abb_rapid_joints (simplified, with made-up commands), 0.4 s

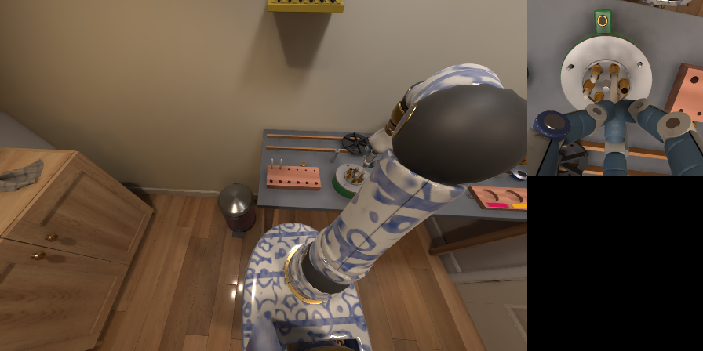R joints 31 9 -8 108 2 63 -104, 372 -241 183, 1 1 -100, 44 90 1, 0, tips 0 -8 147, 7 4 147, -6 3 147. Torso joints 537. Base. Camera 11 147 672, 56 -3 -83, -5 -100 0
MoveAbsJ [31.2,9.0,-7.6,107.6,1.9,63.3,-103.6], v10, fine, tool0;
g_MoveTo 0.0;
Set_thumb [0.0,-7.7,147.1];
Set_index [6.6,3.7,147.2];
Set_middle [-6.0,3.5,147.5];
Set_torso [537.2];
Set_base [0.0,0.0,0.0];

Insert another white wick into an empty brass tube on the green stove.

MoveAbsJ [31.2,10.2,-7.6,109.1,2.1,60.7,-103.8], v30, fine, tool0;
Set_thumb [0.0,-0.2,143.9];
Set_index [-2.3,-1.3,142.2];
Set_middle [3.3,-1.9,142.3];
Set_base [-0.1,0.2,0.0];
